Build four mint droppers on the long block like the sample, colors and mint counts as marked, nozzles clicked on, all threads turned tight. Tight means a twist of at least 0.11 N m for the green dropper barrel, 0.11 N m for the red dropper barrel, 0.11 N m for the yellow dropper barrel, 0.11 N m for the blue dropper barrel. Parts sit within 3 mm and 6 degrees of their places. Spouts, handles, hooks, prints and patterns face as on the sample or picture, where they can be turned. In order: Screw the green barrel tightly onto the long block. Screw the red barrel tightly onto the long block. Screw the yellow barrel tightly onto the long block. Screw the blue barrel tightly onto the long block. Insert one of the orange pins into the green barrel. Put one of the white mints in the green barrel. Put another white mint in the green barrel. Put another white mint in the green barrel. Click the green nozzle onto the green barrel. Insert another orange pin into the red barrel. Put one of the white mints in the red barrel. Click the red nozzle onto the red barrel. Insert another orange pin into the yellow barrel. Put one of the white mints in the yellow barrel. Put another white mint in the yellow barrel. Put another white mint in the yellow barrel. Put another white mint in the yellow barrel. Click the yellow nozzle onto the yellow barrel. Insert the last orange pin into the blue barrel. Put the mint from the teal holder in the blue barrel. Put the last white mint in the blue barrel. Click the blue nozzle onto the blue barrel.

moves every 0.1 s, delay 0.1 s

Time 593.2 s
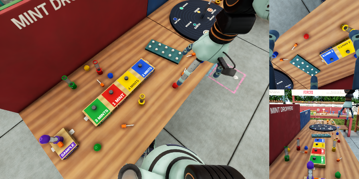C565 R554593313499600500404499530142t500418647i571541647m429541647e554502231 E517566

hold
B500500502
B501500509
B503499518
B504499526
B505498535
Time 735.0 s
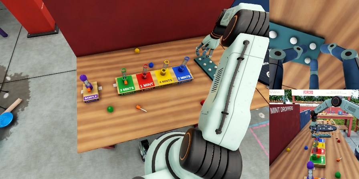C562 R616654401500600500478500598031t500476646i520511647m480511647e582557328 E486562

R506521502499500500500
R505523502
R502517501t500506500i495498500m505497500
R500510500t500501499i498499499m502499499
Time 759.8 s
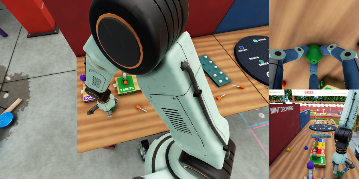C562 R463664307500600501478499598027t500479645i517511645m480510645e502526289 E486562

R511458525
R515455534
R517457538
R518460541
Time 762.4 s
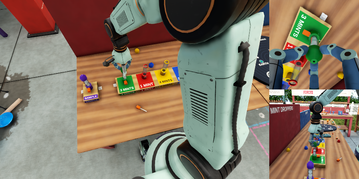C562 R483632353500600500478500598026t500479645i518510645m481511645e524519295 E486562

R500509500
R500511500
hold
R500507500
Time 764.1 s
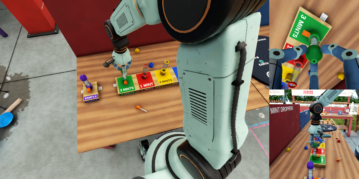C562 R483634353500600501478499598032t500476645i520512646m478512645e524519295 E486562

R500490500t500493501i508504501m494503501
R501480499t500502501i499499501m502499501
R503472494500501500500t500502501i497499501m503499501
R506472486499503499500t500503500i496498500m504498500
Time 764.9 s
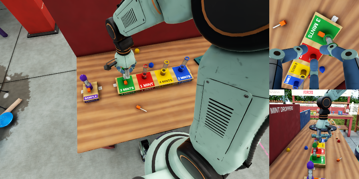C562 R490626338502600500484501599021t500480644i515509643m485509643e530512284 E486562

R521539455498505498500t500495503i507504504m493504504
R519540458499505498500
R517538464499505498500t500493503
R514534470499504498500
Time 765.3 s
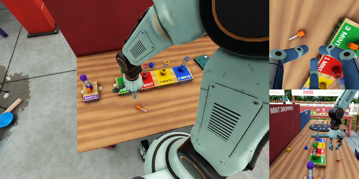C562 R499643319505600498492503600028t500477646i518511646m481511646e531511281 E486562

R509525481499503498500
R504516491
R501507497
hold
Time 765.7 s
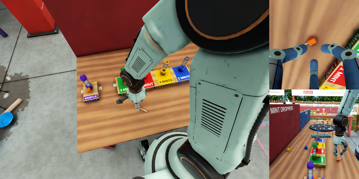C562 R503653312507600497496504600032t500476646i521512647m479512647e527513285 E486562

R500500500
hold
R500502500
R500508499
R501516498
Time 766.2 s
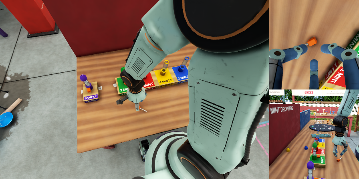C562 R503654312507600497496504600032t500476646i521512647m479512647e526514286 E486562

R501523497500501500500
R502527497
R502523498
R501514499500500501500t500505500i495497500m504498500
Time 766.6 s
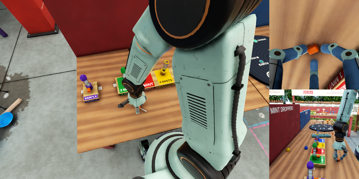C562 R503664311508600496496504600032t500476646i521512647m479512647e521519292 E486562

R500507500t500510500
Rt500505500i495497500m504497500
R500501500t500505500i495497500m504497500
Rm504497500
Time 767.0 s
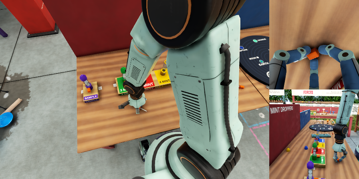C562 R503667311507600496497504600020t500483646i516509647m483510647e518521296 E486562

Rt500501500i498499499m502499499
Rt500504497i494496496m507496496
Rt500509495i489494493m512493493
Ri489494494
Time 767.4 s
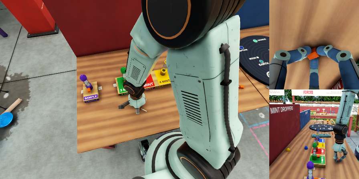C562 R503667311507600496497504600015t500485646i512507646m485509646e518521296 E486562

R500499500500499500500t500507497i492496496m509494495
R501493500500495500500
R501486501500489500500
R504480504500476501500i493496497
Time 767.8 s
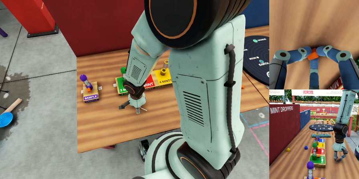C562 R504665311507600497491504600014t500485646i512507645m485508646e519521295 E486562

R508478508500463502500
R514480513500456502500i492496496
R517483517500453502500t500509496i491495495m511493494
R518488520500452501500t500510495i489494493m512492493
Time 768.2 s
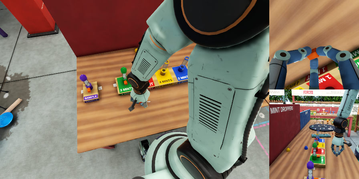C562 R508656315504600501439502579014t500485646i512507646m486508646e527515288 E486562

R519492521501452501500m513491493
R519494522502452500500
R519496523503452500500i490494494
R518499525503452499500
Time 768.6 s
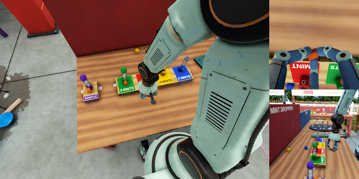C562 R516652325501600505402500519013t500486645i511507645m486508646e534512287 E486562

R517501526503452498500
R513504525503454498500
R510506525503457498500
R505506520503468498500
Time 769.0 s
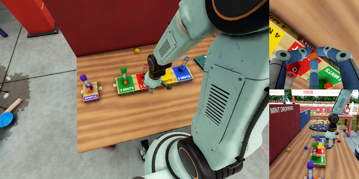C562 R523653336498600509413502451013t500486645i511506645m486508646e537514291 E486562

R501505514502480498500
R499503507501491499500
R500501502501497500500t500507497i495497498m508493495
hold
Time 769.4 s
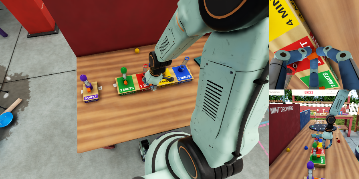C562 R523655341497599510429505430013t500486645i511506645m486508646e537516296 E486562

hold
R499500500i494496497
R497500499
R496500499
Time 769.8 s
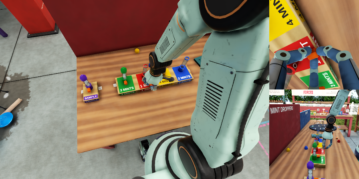C562 R523655341497599511429506430014t500485646i512507646m485508646e537516296 E486562

R495500499
R494500499
R495500501
R495500502
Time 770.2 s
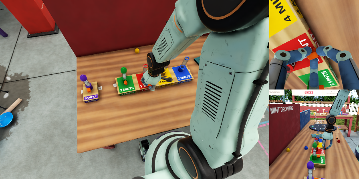C562 R521655341497599511429506430014t500485646i512507646m485508646e536516295 E486562

R497500504
R498500505
R499500505
R499500505
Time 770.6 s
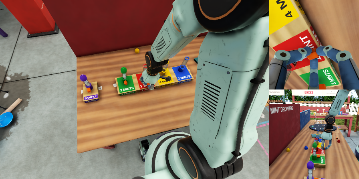C562 R520655343497599511429506430014t500485646i512507646m485508646e535517296 E486562

R499500505
R498500506
R498500506
R498500506
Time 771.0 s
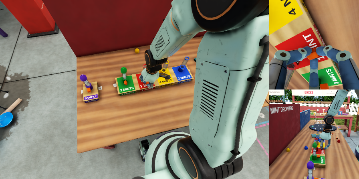C562 R519655345497599511429506430014t500485646i512507646m485508646e535517297 E486562

R499500505
R499500505
R499500505
R499501505
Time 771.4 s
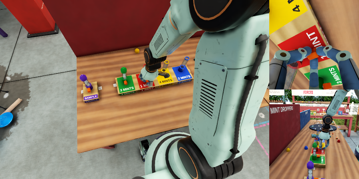C562 R518655347497599511429506430014t500485646i512507646m485508646e535518298 E486562

R498500505
R498500506
R498500506
R499500505
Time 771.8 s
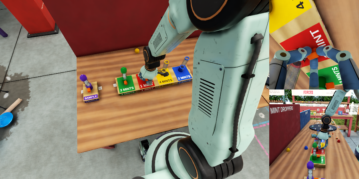C562 R518655350497599511429506430014t500485646i512507646m485508646e535519300 E486562

R499500505t500508496i495497497m508492495
R499500504
R499500503
R499500502
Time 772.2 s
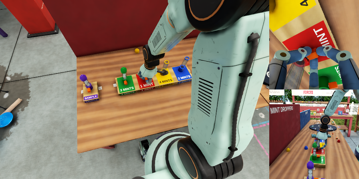C562 R517655352497599511429506430014t500485646i512507645m485508646e534520301 E486562

hold
R500500501
hold
hold
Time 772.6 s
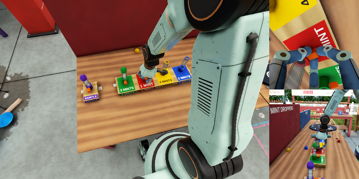C562 R517655352497599511429506430014t500486646i512507645m485508646e534520301 E486562

Rt500506497i496497498m506494496
R500499501t500502499i499499500m502498499
Rt500499500i501501500m499500500
R500498500t500497500i503502500m497501500
R501491497t500495500i504502500m495502500
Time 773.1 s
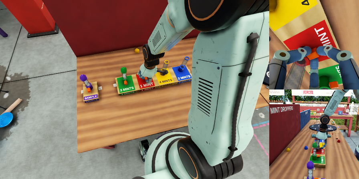C562 R517655352497599511429506430017t500484646i513508646m484509646e534520301 E486562

R504482493t500498500i502501500m498500500
R517474492499501500500t500496500i504502500m498501500
R532471493498502500500t500496500i504502500
R548477497498502499500t500496501i504502501m499501501
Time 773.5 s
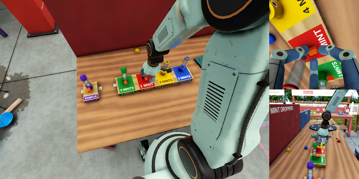C562 R522646350497599510428505431025t500480646i517510646m481510646e538515294 E486562

R559487502498502499500m499501501
R564495507498503499500
R564501509498503499500
R564504509498503499500
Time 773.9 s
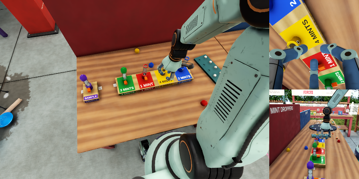C562 R548641351498600508426504433030t500477647i520511647m480511647e547512290 E486562

R566506510498503499500
R564507511498503499500
R565509511498503499500
R564510511498503499500
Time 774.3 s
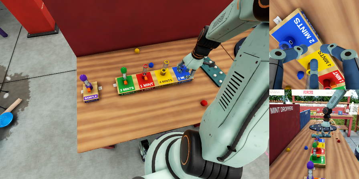C562 R576643355498600505423501436030t500477647i520511647m480511647e557516296 E486562

R564511512
R564512512499502498500
R563512512498503498500
R562513513498503498500
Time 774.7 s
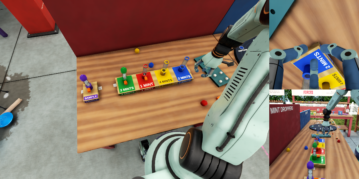C562 R604648360499600503421500439030t500477647i520511647m480511647e571524304 E486562

R560514513499503499500
R550512510499502499500
R537509507499502499500
R524505505
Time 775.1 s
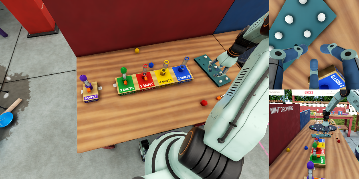C562 R627653365499600500419499442030t500477647i520511647m480511647e585535311 E486562

R515504504
R507502502
hold
R500500500
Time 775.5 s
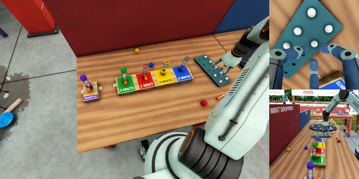C562 R633654366500600500418500443030t500477647i520511647m480511647e590540312 E486562

hold
R500502500
R500511499
R501521498500500499500
R501522499
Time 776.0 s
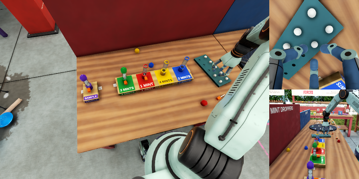C562 R634656366500600500418500443030t500477647i520511647m480511647e590541313 E486562

R500517500t500505500i495498500m505497500
R500510500
R500504500t500505500i495497500m505497500
Rt500505500i495497500m505497500
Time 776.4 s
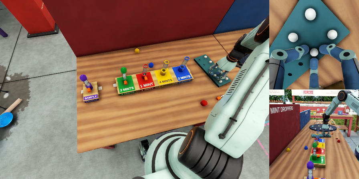C562 R634664366501600500418500443023t500480647i517510647m483510647e592544315 E486562

Rt500503500i498498500m502499500
Rt500504498i495497497m506497497
Rt500507497i491495495m510495495
Rt500509495i488493493m513493493
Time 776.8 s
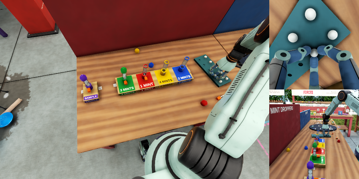C562 R634664366501600500418501443015t500484647i513508647m487507647e592544315 E486562

hold
R500499500t500508496m511493494
R499491500
R495481500
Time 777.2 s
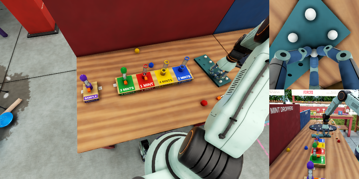C562 R634664366501600500418501443012t500486646i512507646m488507646e592544315 E486562

R482469499
R468461499
R456462498
R450468497
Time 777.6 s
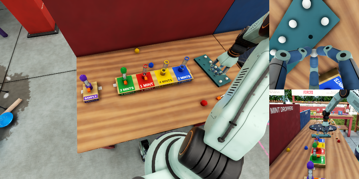C562 R626651366501600500418501443012t500486646i512507646m488507646e584535311 E486562

R446472498
R444475498
R442478498
R441480498
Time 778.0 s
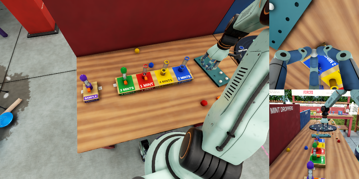C562 R603638365501600500418501443012t500486646i512507646m488507646e570523303 E486562

R441482498
R441484498
R440485497
R441487497
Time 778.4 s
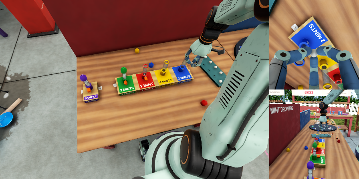C562 R577630363501600500418501443012t500486646i512507646m488507646e557516296 E486562

R440488498
R439490498
R439492498
R440493498
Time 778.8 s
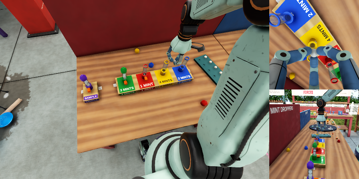C562 R550625362501600500418501443012t500486646i512507646m488507646e548512291 E486562

R439497499
R441502499
R452510498
R466516499
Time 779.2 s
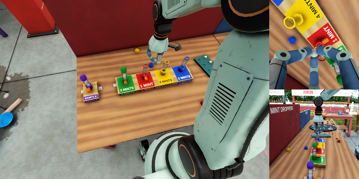C562 R524623361501600500418501443012t500486646i512507646m488507646e540513290 E486562

R483517500
R494514500t500506497i492495496m508495495
R500509500t500502499i497498499m503498499
R501504500501500501500t500499500i501501500m499501500
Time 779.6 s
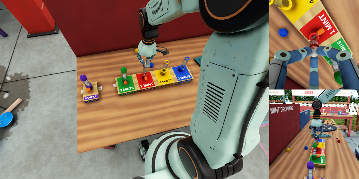C562 R514630360501600499418500443012t500486646i512507646m488507646e536516294 E486562

Rt500497500i503502500m497502500
Rt500495500i504503500m496502500
Rt500493500i506504500m493504500
hold
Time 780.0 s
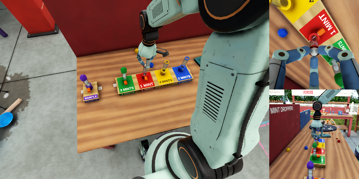C562 R515631360500600500418500443019t500482646i515509646m485508646e536516295 E486562

hold
hold
hold
hold
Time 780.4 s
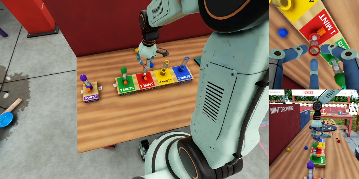C562 R515631360500600500418500443030t500477646i520512646m480511646e536516294 E486562

hold
hold
R501493500t500493500i506503500m494504500
R505486498500501500500t500491500i508504500m492505500
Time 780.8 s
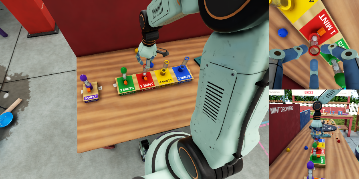C562 R515631360500600500418500443031t500477646i520512646m480512646e536516294 E486562

R519487490500503500500
R535493482499504500500
R546501477499505500500
R552508475500506500500
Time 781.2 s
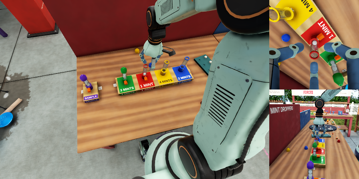C562 R523626356500600500416500446048t500468646i527515646m472516646e540512288 E486562

R553513473500506500500t500500501
R552515474499506499500
R552517474499506499500
R552518474500506499500
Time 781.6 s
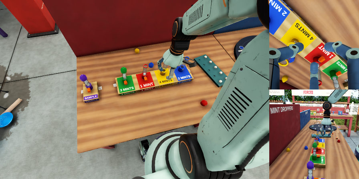C562 R546631345499600500411499454049t500468647i528516646m472516647e547509282 E486562

R552518474500506499500
R552519474500506499500
R552521474499506499500
R551521475499505499500
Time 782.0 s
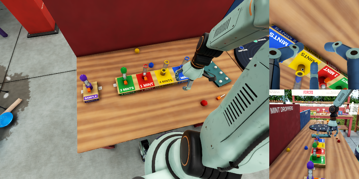C562 R569639334499600500407499462049t500468647i528516646m472516646e553509282 E486562

R551521476500506499500
R549521476500506499500
R541518479499505499500
R531514485499503499500
